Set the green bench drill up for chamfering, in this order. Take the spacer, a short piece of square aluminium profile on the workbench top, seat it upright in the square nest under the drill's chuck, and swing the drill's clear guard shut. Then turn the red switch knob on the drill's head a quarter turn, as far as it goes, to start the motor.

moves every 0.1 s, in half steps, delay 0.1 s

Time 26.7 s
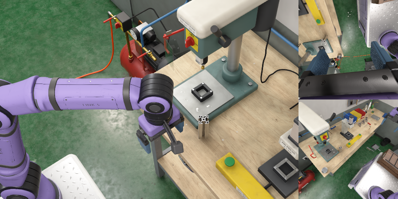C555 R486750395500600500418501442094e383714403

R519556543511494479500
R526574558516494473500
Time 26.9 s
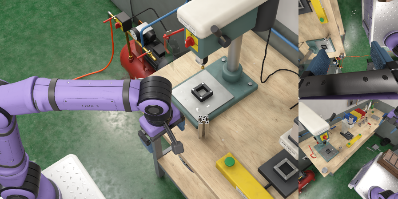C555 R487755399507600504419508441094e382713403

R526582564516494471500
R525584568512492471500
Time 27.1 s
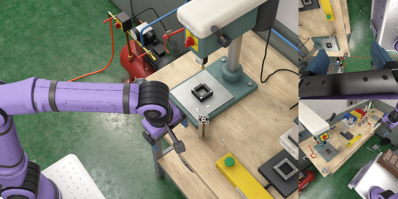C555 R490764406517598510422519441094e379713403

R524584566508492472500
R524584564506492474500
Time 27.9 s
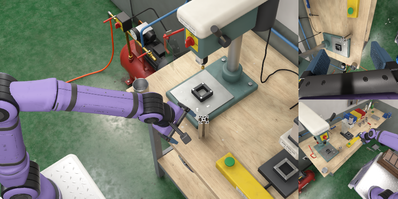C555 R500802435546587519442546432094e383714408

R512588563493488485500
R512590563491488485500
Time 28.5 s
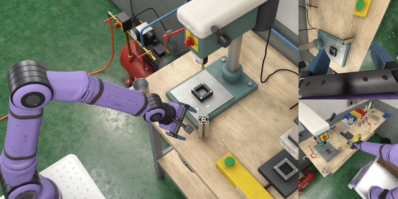C555 R503831455557580516460545420094e400720421

R507570549487488485500
R504572552483486483500
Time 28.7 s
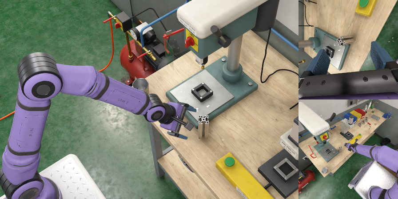C555 R504839461560578515466543416094e404724431

R504578556479482479500
R504578556476482472500e498580652
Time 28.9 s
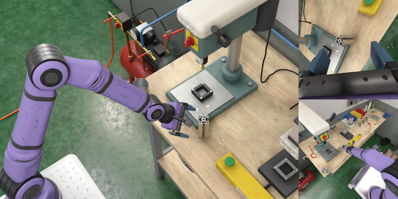C555 R505847467565575514473539412094e406729444

R504574552472484464500e481598667
R505560544471486460500
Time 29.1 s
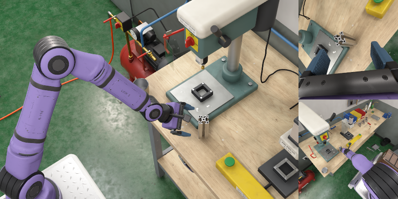C555 R506856473572569511484533407094e406737460

R504544536471490456500
R502528526471494454500
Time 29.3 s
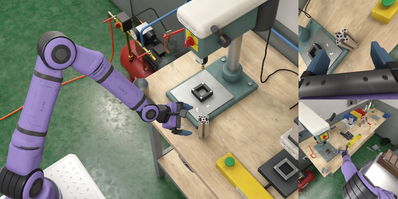C555 R506863477581558508493524403094e403749478

R501520520469496454500e421652633
R501510512475500460500e422650607
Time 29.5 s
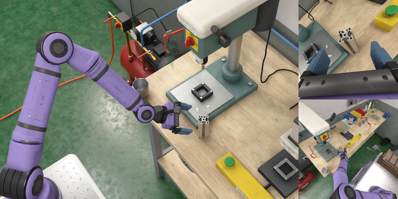C555 R507866480589545504498513401094e395764495

R502504506480502469500
R500500502487502479500
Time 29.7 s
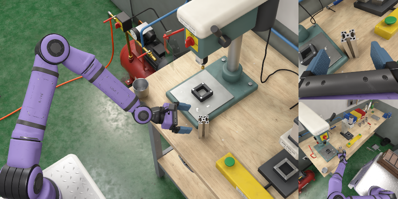C555 R507867481595532500499504400094e387780506

R500500498
hold
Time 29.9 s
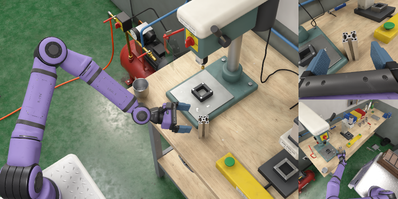C555 R507867481596526499499500400094e382790512

hold
hold
hold
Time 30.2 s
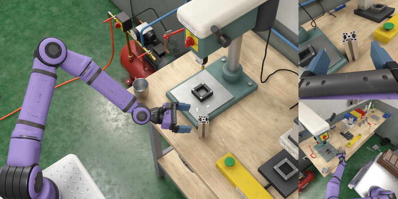C555 R507867481596526499499500400094e381791512

R498498496
R498498494
R500496494
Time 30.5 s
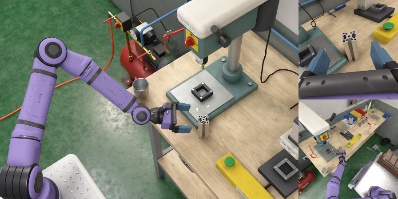C555 R507867481596526498498500400094e381791512

hold
hold
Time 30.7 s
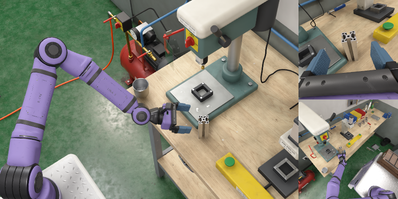C555 R507867481596526498498500400094e381791512

R502500496500500500496
R514506497
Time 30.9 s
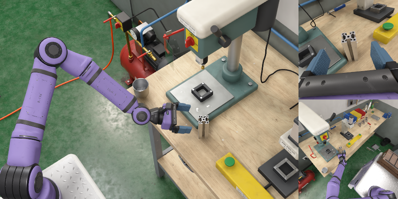C555 R507867481596526498498500400094e381791512

R528514496500500500494
R544522495
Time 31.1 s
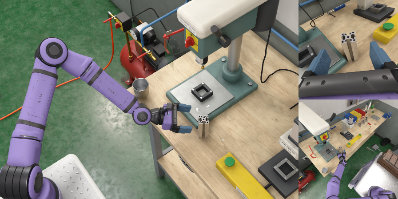C555 R509868481596526498498500400090e383792512

R555526494500498498495
R557526494
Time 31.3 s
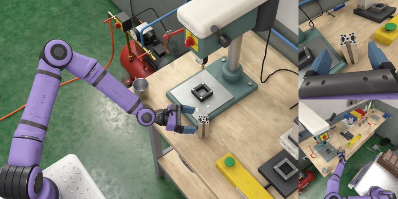C555 R513870480596526498498500400084e387795512

R550524495500500500497
R536518496e537516492
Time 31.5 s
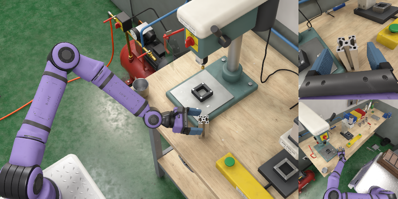C555 R520874480597526499499500400079e393799512

R522512496e526508494
R510504497e512504497
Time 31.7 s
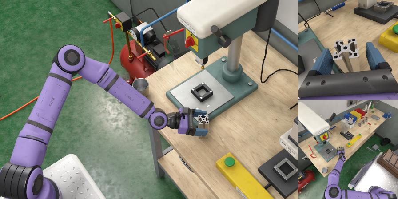C555 R524876480597526499499499400076e397801511

R504500498e504502498
hold
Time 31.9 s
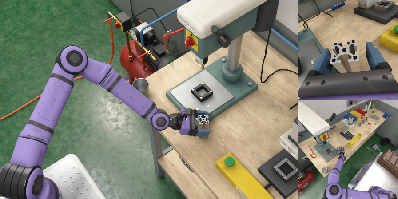C555 R526877480597526499499500400076e398802511

R500496498502500500460
R498496498500500500460
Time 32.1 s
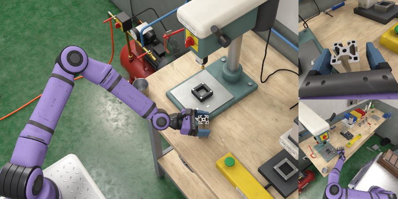C555 R526877480597526499499500400076e399802511

R498498498500500500460
R500498498500498500460
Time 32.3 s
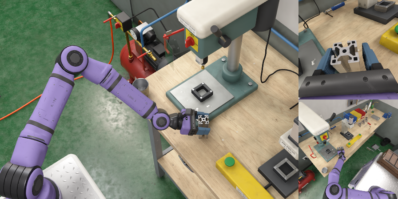C555 R526877480597526499499500400049e399802511

R500498496500500500490
R500498496500500500490
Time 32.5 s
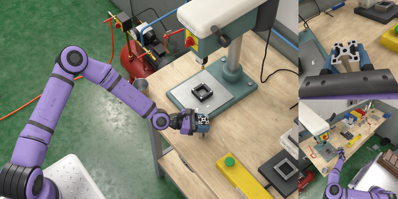C555 R526877480597526499499500400040e399801511

R500498498500500500490
hold
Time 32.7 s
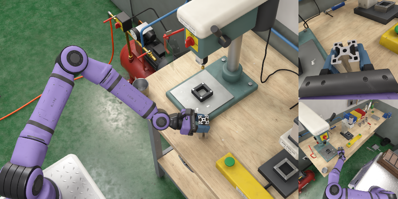C555 R526877480597526499499500400040e399802511

hold
hold
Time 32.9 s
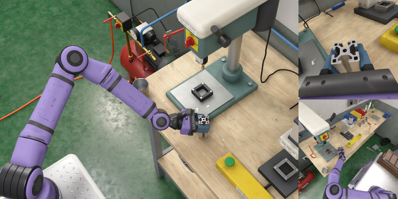C555 R526877480597526499499500400040e399802511

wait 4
R498498500
hold
R500498498
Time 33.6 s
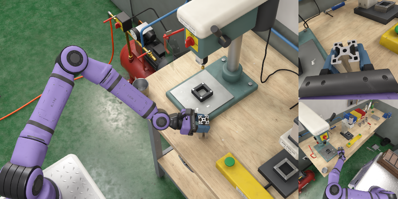C555 R526877480597526499499500400040e399802511

hold
R500494496
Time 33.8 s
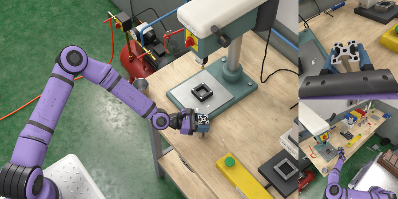C555 R526877480597526499499500400040e398802511

R500474496
R500448498
